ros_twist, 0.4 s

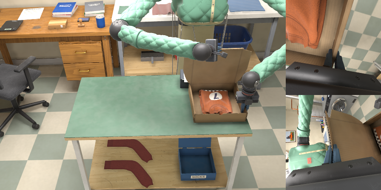R 656 3 347, -73 57 -37, 45 0 -89, 2. L 808 147 41, 1 0 -100, 0 100 0, 9. Base. Camera 2058 -354 1165, -78 -3 -62, -1 100 -4

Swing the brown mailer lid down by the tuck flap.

right_twist: {linear: {x: 0.000, y: 0.000, z: 0.000}, angular: {x: 0.00, y: 0.00, z: 0.00}}
right_gripper: {position: 0.000}
left_twist: {linear: {x: 0.052, y: 0.000, z: -0.001}, angular: {x: 0.00, y: 0.00, z: 0.00}}
left_gripper: {position: 0.000}
cmd_vel: {linear: {x: 0.000, y: 0.000}, angular: {z: 0.000}}
